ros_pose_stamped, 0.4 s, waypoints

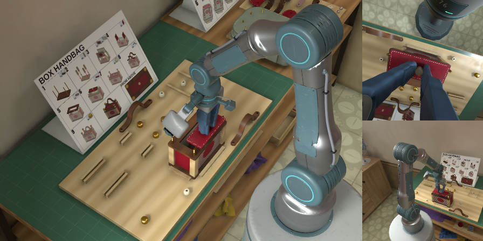R 395 7 177, 0 0 -100, -15 99 0, 16. Camera -260 774 1404, 45 -46 -76, -71 -70 0
pose: {position: {x: 0.3952, y: 0.0074, z: 0.1773}, orientation: {x: 0.077, y: -0.997, z: 0.002, w: 0.002}}
gripper: {position: 0.0159}

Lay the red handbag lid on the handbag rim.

pose: {position: {x: 0.3951, y: 0.0069, z: 0.1720}, orientation: {x: 0.077, y: -0.997, z: 0.001, w: 0.001}}
gripper: {position: 0.0000}
